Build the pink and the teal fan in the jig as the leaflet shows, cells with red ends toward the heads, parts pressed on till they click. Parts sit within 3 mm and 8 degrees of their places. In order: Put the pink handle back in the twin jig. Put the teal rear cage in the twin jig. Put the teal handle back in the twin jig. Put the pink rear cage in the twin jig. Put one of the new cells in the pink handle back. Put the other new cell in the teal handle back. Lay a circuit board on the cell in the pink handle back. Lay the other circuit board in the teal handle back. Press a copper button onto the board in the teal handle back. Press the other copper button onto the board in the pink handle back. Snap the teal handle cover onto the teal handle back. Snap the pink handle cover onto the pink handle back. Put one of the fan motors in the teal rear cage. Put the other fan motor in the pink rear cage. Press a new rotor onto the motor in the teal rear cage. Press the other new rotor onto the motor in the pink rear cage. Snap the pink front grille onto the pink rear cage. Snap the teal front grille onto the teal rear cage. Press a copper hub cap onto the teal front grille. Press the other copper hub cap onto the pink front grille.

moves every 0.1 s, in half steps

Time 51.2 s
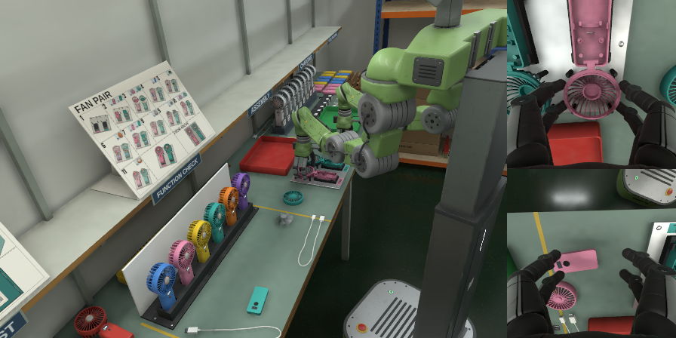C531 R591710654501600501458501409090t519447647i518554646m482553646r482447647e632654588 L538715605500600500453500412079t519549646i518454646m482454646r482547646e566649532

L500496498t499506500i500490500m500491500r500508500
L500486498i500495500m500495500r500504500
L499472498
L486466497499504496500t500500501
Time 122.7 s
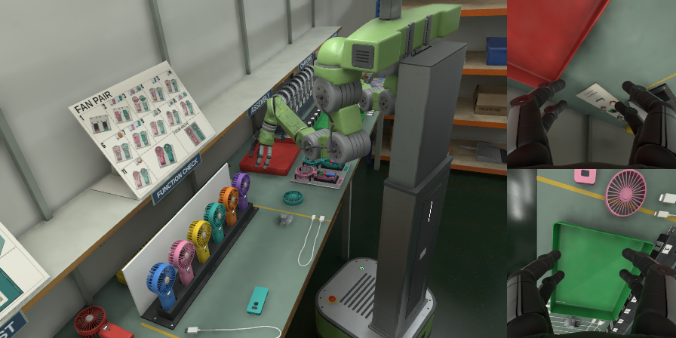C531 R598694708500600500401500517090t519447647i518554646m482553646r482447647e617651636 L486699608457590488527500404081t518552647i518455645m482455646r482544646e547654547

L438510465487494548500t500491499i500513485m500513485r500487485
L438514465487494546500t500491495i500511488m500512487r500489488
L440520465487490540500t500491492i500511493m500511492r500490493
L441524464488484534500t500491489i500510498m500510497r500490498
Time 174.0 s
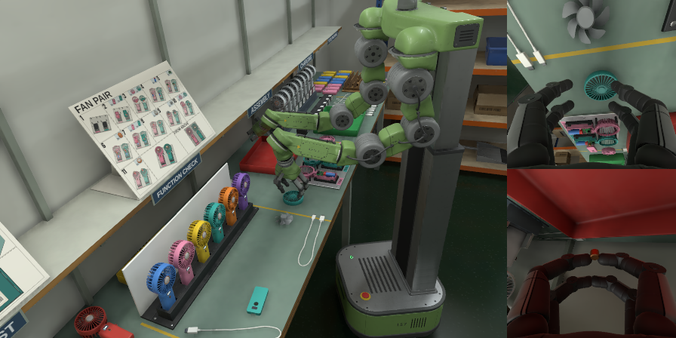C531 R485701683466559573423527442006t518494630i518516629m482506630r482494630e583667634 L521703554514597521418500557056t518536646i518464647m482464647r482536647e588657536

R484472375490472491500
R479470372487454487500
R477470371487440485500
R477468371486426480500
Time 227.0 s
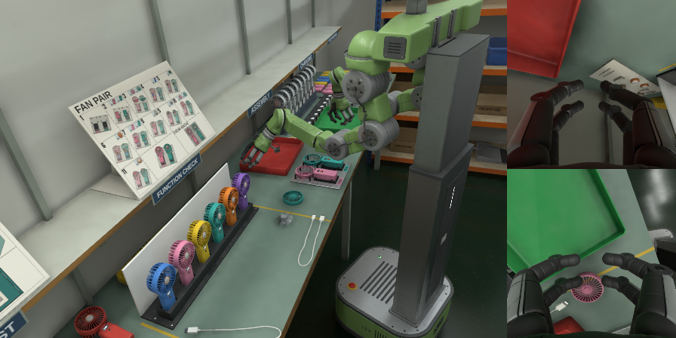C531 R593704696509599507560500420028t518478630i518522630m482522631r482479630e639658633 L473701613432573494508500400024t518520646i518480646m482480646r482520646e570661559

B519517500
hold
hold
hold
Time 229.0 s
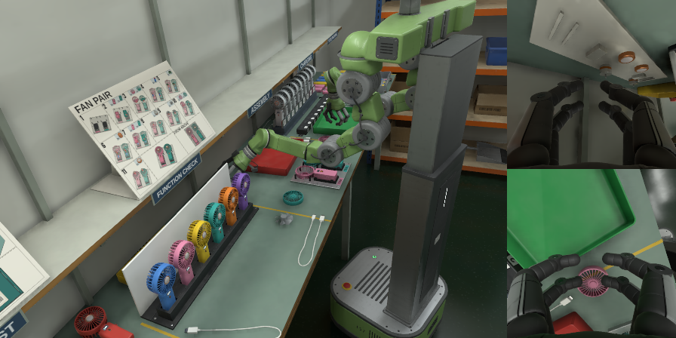C531 R590703696508599507560500420028t518478630i518522630m482522631r482479630e632658633 L446706590422561488515500401024t518520646i518480647m482480646r482520646e561665556

L442500441505516468500
L464504463504512474500
L486502482502506484500
L497500493
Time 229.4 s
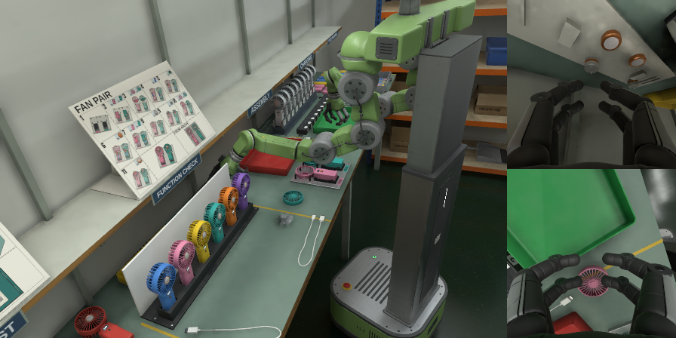C531 R590704696509599507560500420028t518478630i518522630m482522631r482479630e632658633 L440707583432573494508500400024t518520646i518480647m482480646r482520646e553661555

hold
hold
hold
hold
L504500501
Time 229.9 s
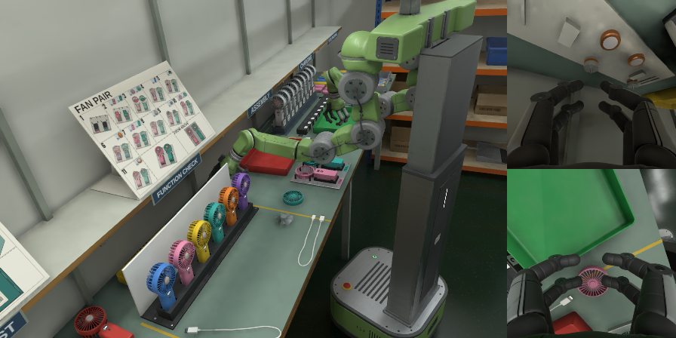C531 R590703696508599507560500420028t518478630i518522630m482522631r482479630e632658633 L440707583432573494509500400024t518520646i518480647m482480646r482520646e553661555

hold
hold
hold
L500508498
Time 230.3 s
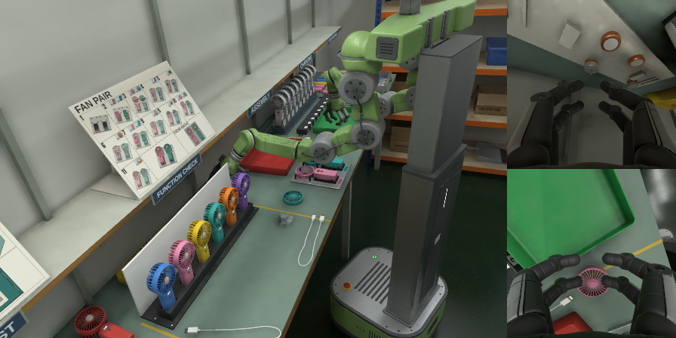C531 R590703696508599507560500420028t518478630i518522630m482522631r482479630e632658633 L440707583432573494509500400024t518520646i518480647m482480646r482520646e553661555

L500518500
L500526500
L502522500
L502514499
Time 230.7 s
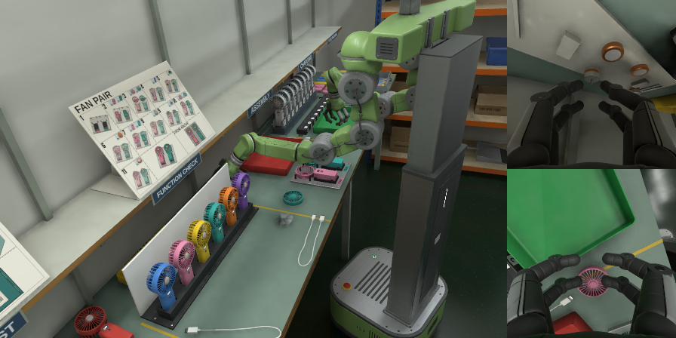C531 R590704696509599507560500420028t518478630i518522630m482522631r482479630e632658633 L440712583432573494509500400024t518520646i518480647m482480646r482520646e553662555

L502504499
hold
Lt500498500i500503500m500502500r500498500
Lt500495500i500505500m500504500r500496500
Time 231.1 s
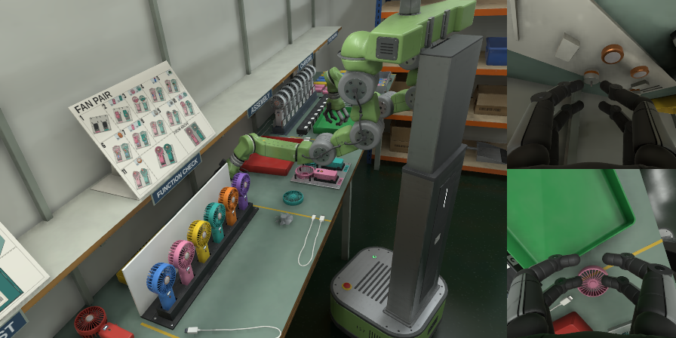C531 R590703696508599507560500420028t518478630i518522630m482522631r482479630e632658633 L440712583432573494509500400022t518519646i518481647m482481646r482519646e553662555

Lm500504500
Lt500495500i500505500m500504500r500496500
Lt500495500i500505500m500504500r500496500
Li500505500m500504500r500496500
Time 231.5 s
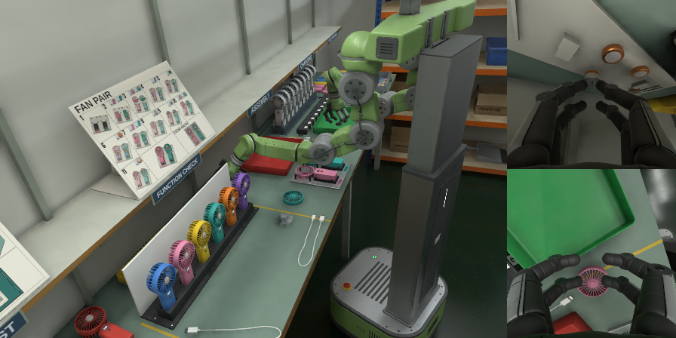C531 R590703696509599507560500420028t518478630i518522630m482522631r482479630e632658633 L440712583432573494509500400010t518513647i518487647m482486646r482514646e553662555

Lt500495500i500505500m500504500r500496500
Lt500495500i500506500m500504500r500496500
Lt500495500i500506499m500504500r500496500
Lt500500499i500502499m500505500r500496500
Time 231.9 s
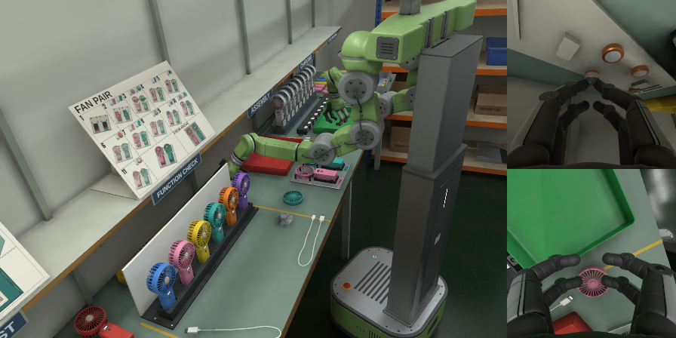C531 R590703696508599507560500420028t518478630i518522630m482522631r482479630e632658633 L440712583432573494509500400006t518510648i518488648m482490646r482510646e553662555

Lm500505500r500496500
Lm500505500r500495500
Lt500499500i500503499m500501500r500499500
Lt500494498i500510496m500506497r500494497
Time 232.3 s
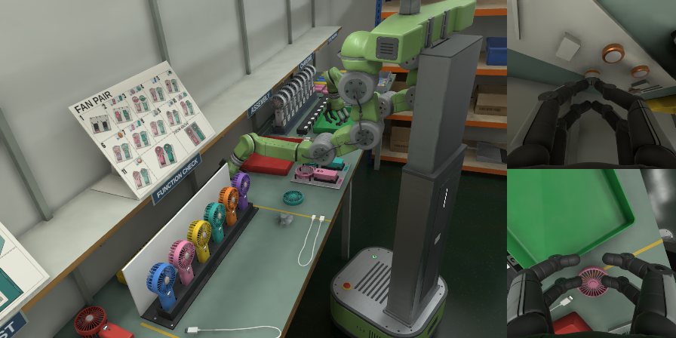C531 R590704696509599507560500420028t518478630i518522630m482522631r482479630e632658633 L440712583432573494509500400007t518511647i518488647m482493647r482507647e553662555

Lt500489496i500517493m500513493r500487493
Lt500486494i500521490m500517491r500483491
hold
Lr500485492
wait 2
L502486499
L503470503500504500500
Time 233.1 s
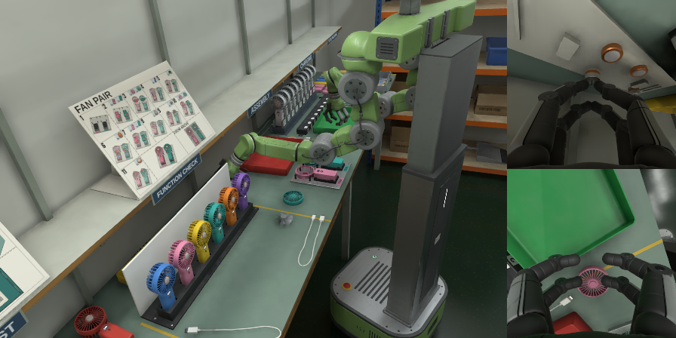C531 R590704696509599507560500420028t518478630i518522630m482522631r482479630e632658633 L440711583432573494508500400007t518511647i518488647m482495646r482506645e553662555

L513458524500516502500t500488495i500518492m500513494r500488494
L528460546500530500500t500492497i500513495m500507497r500493497
L546464575500546500500t500494498i500511496m500506498r500495498
L558468594500560500500t500493497i500512495m500507497r500494497
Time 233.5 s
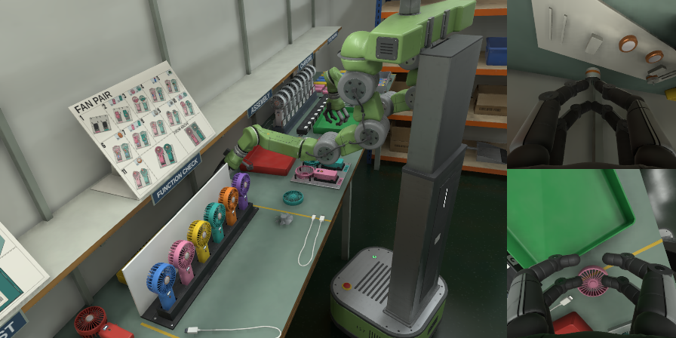C531 R590703696509599507560500420028t518478630i518522630m482522631r482479630e632658633 L445704592432573507489500401007t518511647i518488647m482495646r482506646e557661554

L568474602499568498500t500491496i500513494m500509496r500491496
L574478604499572496500t500490495i500515493m500511494r500489495
L580480599499572496500t500489494i500517492m500512493r500488494
L586480596497574495500t500487494i500519491m500514493r500486493
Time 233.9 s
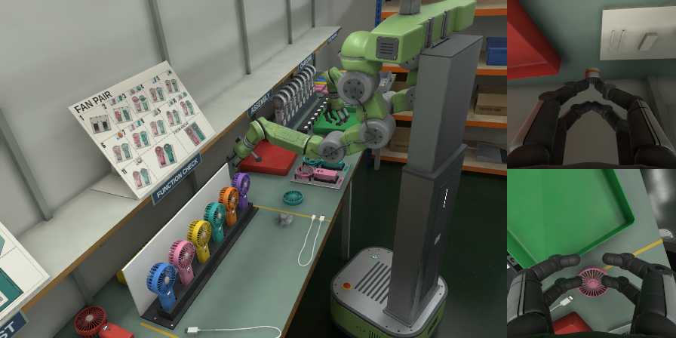C531 R590704696509599507560500420028t518478630i518522630m482522631r482479630e632658633 L460700614445575537444499417007t518511647i518489647m482495645r482506646e562660553

L594476588495574495500t500486494i500520490m500515492r500484492
L600474581494574492500
L609472569492574492500
L614470558491576494500
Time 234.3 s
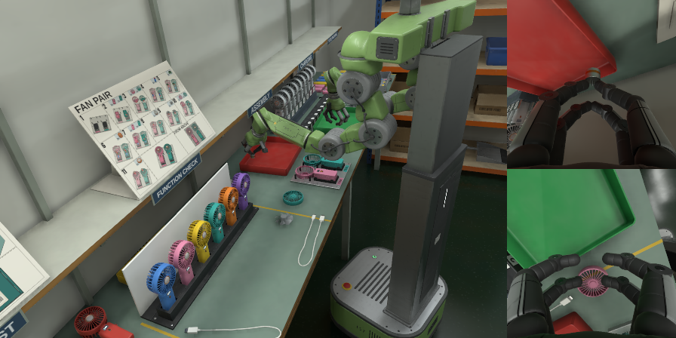C531 R590704696509599507560500420028t518478630i518522630m482522631r482479630e632658633 L484694633475579556408499461006t518511647i518489647m482495645r482506645e562658554

L619468546491578496500
L621464537491578496500
L624460523492582498500
L624456513496586499500
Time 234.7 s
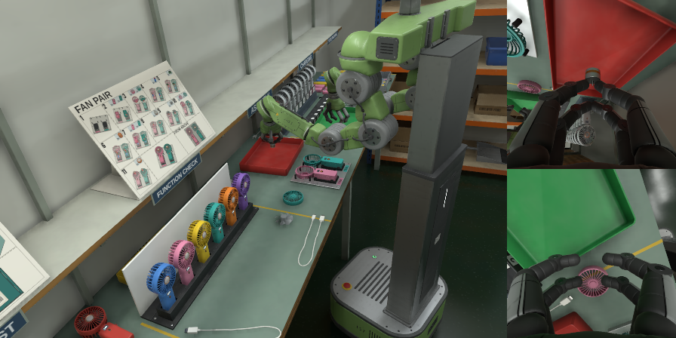C531 R590704696509599507560500420028t518478630i518522630m482522631r482479630e632658633 L509687639507583556401499515006t518511647i518489647m482495645r482506645e563654556

L623456500500590498500
L623458492503596495500e489478520
L620474481506602491500e484486525
L611496475507604489500
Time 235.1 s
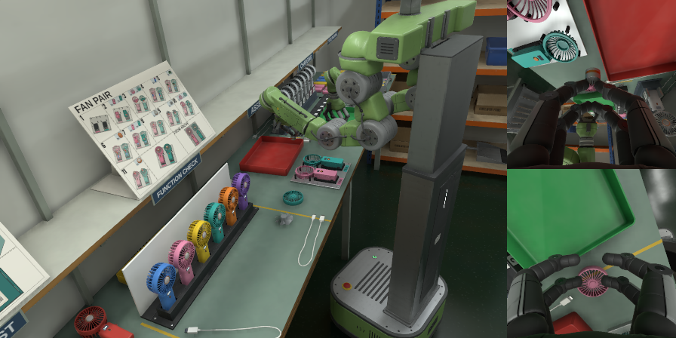C531 R590703696508599507560500420028t518478630i518522630m482522631r482479630e632658633 L535680637543581541432499573006t518511647i518489647m482495645r482506645e562650559

L596532469507600487500
L577564469505588487500
L556588472503566486500e490504526
L536590478502548490500e491510522
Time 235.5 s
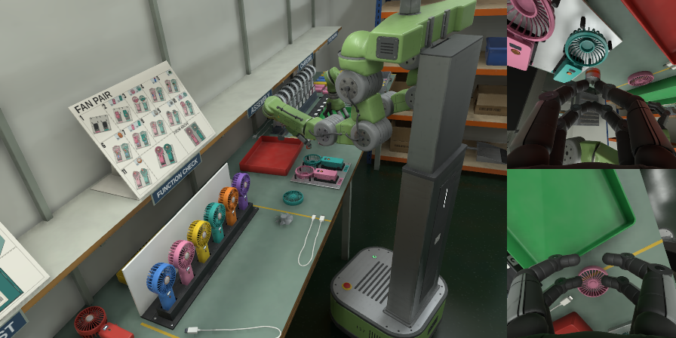C531 R590704696508599507560500420028t518478630i518522630m482522631r482479630e632658633 L550694631565575513481500598006t518511647i518489647m482495645r482506645e560648564

L521572482501530494500e492512517
L511546488500516498500
L506522493
Lt500490495i500515493m500510495r500490495
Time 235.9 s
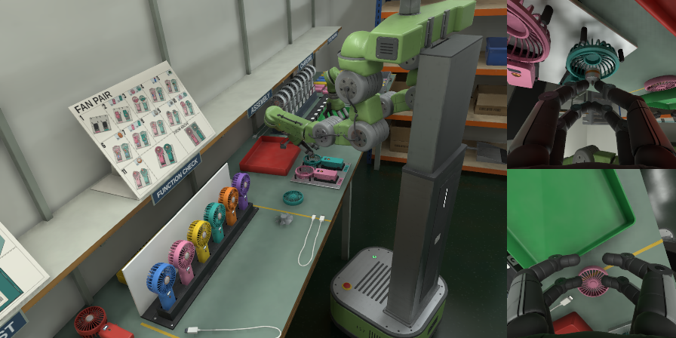C531 R590704696508599507560500420028t518478630i518522630m482522631r482479630e632658633 L552702629568573506492500600006t518511647i518489647m482495645r482506645e559650566

L500500498500500500500t500493497i500510496m500505498r500495498
hold
hold
hold
hold
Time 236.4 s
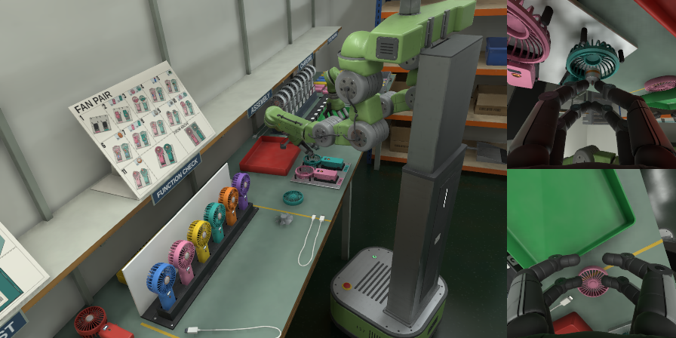C531 R590704696508599507560500420028t518478630i518522630m482522631r482479630e632658633 L552703629568573505492500600007t518511647i518489647m482494646r482506646e559651567

L502512499500500502500
L504526499497500503500
L504532499
L502528500
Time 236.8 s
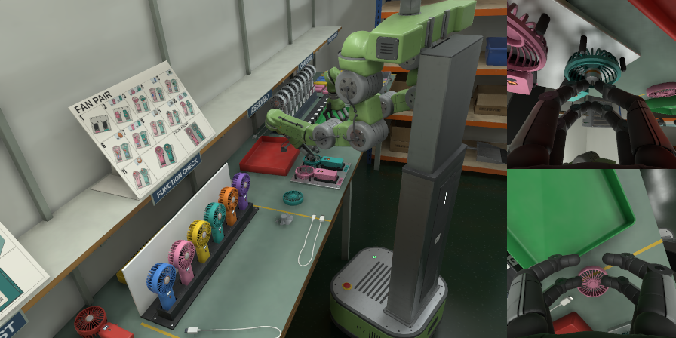C531 R590704696508599507560500420028t518478630i518522630m482522631r482479630e632658633 L552707629567574504492501600007t518511647i518489647m482494646r482506646e559653567

L503528497
L505526497
L508526494
L508528492i500512495m500507497r500493497
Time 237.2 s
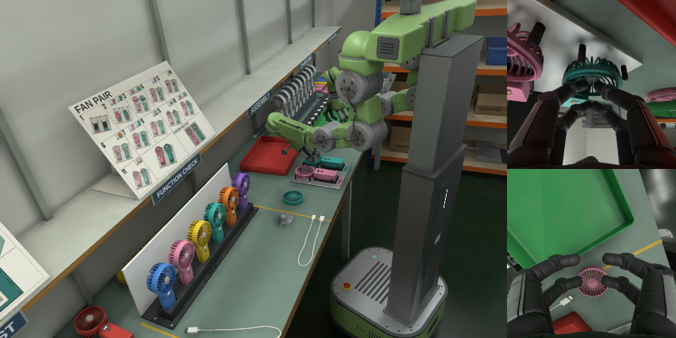C531 R590703696508599507560500420028t518478630i518522630m482522631r482479630e632658633 L553711629566575505492500600007t518510646i518488647m482494646r482506646e560656567

L508528492t501492497i500514494m500509496r500491496
Lt501490496i500515494m500511495r500489495
Lt501489495i500517493m500512494r500488494
L508528492t501488495i500519492m500514493r500486493
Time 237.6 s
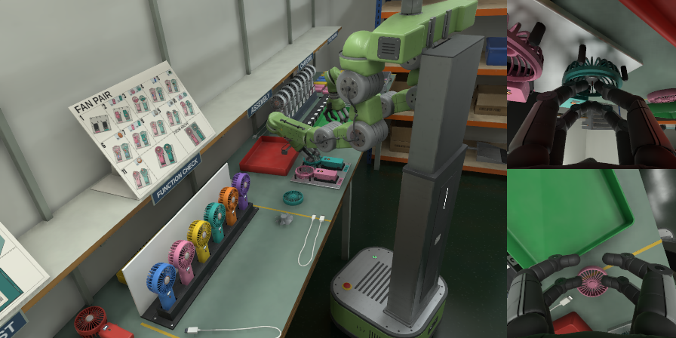C531 R590703696508599507560500420028t518478630i518522630m482522631r482479630e632658634 L553711629565575505492501600007t518510646i518488646m482495645r482506645e560656567

L508526492i500520492
L503512495t501492496i500514494m500508495r500492495
L499500498t501501499i500503498m500497499r500503499
L499496498t501506500i500495500m500489501r500511501
Lt501507501i500494501m500488502r500511502
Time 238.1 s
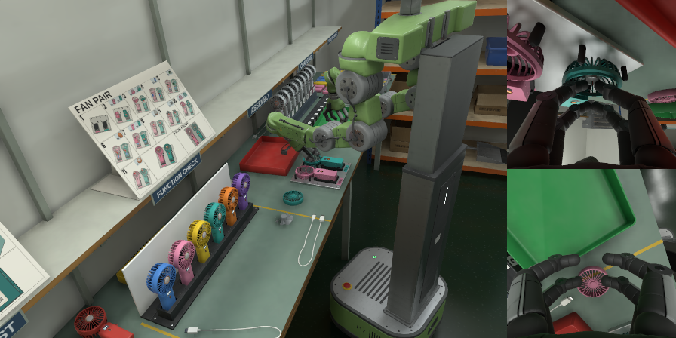C531 R590704696508599507560500420028t518478630i518522630m482522631r482479630e632658634 L552711629566575504492502600008t518511646i518487646m482492645r482509645e559656567

Lt500508501i500494500
L501496496t500503501i500495501
L501486496i500495500
L497476497500496502500t500502500i500494501m500497500r500503500
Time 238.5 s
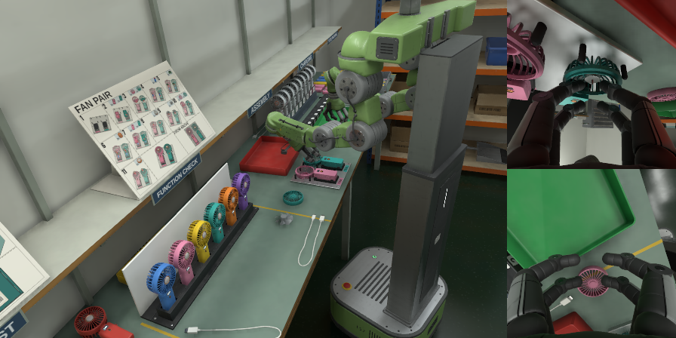C531 R590703696508599507560500420028t518478630i518522630m482522631r482479630e632658633 L552710629567574504492501600020t519518647i518482646m482483647r482517647e559655567

L476470498499478504500i500498500
L449470496498456508500
L415474493497428512500
L389478490495406513500
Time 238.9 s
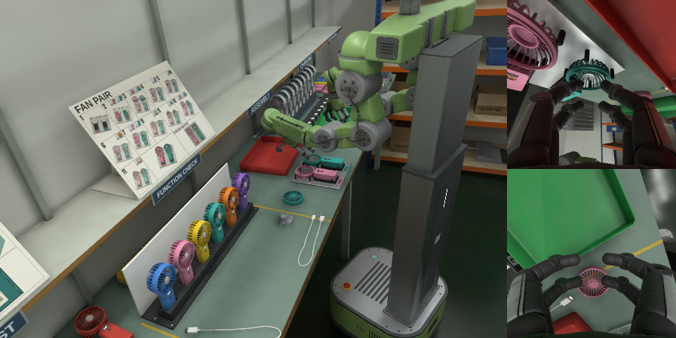C531 R590704696508599507560500420028t518478630i518522630m482522631r482479630e632658633 L542704629559578522464502593025t519520647i518479647m482480647r482520647e560654561

L373484489491392512500
L367486489491390510500
L365492489492390506500
L363496486495394505500
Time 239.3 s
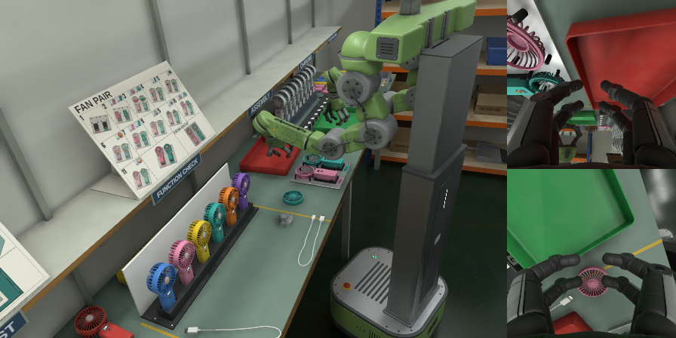C531 R590703696508599507560500420028t518478630i518522630m482522631r482479630e632658633 L514701628525583550409502542025t519520647i518479647m482480647r482520647e562658554

L364498483501398502500
L364500476505402503500
L367502471511406505500
L369504465517408508500
